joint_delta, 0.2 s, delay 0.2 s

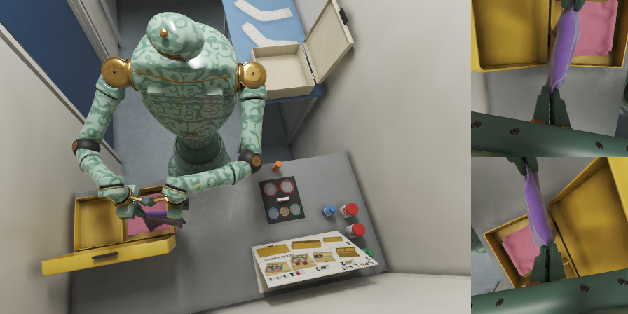R joints 58 29 -39 101 105 -130 5, 525 -159 257, 23 22 -95, 97 -3 23, 3. L joints 76 5 -65 81 97 -120 15, 528 -30 255, 24 -12 -96, -97 2 -24, 4. Torso joints 383. Base. Camera 704 123 1304, -37 6 -93, 0 100 7

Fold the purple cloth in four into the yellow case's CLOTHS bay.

R489511562429487497293497 L510418480425424541583496
